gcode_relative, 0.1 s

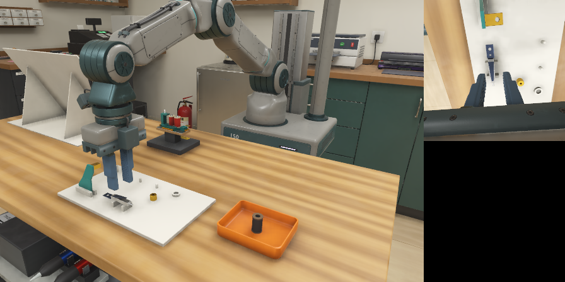R 736 -19 67, 0 0 -100, -100 0 0, 26. Base. Camera 1090 413 353, -79 -50 -36, -54 84 1

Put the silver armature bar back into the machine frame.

G91 G1 X1.0 Y0.1 Z-1.1
